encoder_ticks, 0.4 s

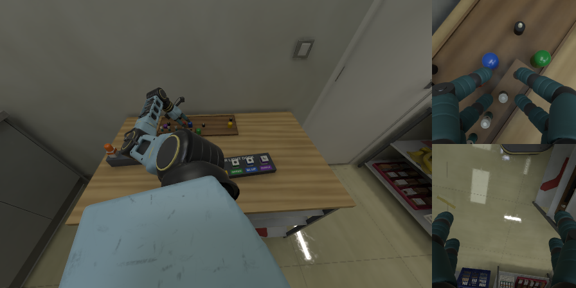R joints 128 50 -117 116 -67 83 149, 411 -181 274, 0 0 -100, 0 100 0, 112, tips 19 -66 131, 19 66 131, -19 66 131, -19 -66 131. L joints -48 40 84 63 76 -77 34, 77 775 86, 45 18 -87, 38 -92 1, 26, tips 19 21 131, 19 -21 131, -19 -21 131, -19 21 131. Torso joints 718. Base. Head 74 47. Camera 73 78 618, 18 65 -74, 96 -27 0
3509,2614,716,3367,1288,2996,3743,112,19,-66,131,19,66,131,-19,66,131,-19,-66,131,1499,2499,2998,2766,2916,1169,2435,26,19,21,131,19,-21,131,-19,-21,131,-19,21,131,718,0,0,2048,2892,2586

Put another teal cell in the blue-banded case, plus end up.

3509,2613,716,3367,1288,2996,3744,112,19,-66,131,19,66,131,-19,66,131,-19,-66,131,1512,2502,2984,2746,2912,1183,2422,26,19,21,131,19,-21,131,-19,-22,131,-19,21,131,718,0,0,2048,2890,2585
